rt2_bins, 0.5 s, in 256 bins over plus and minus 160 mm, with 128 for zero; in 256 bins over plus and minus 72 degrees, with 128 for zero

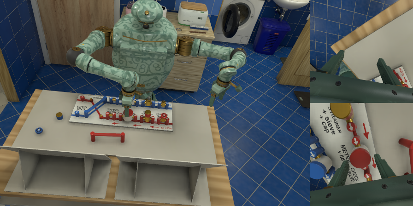R 489 -49 104, 0 1 -100, 100 -6 0, 61. L 422 416 173, 0 1 -100, 71 -71 -1, 79. Base. Camera 1419 24 1045, -73 5 -68, -3 99 11

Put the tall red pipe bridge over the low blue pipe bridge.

0 205 84 134 128 129 138 177 128 128 128 128 128 128 71 128 128 128
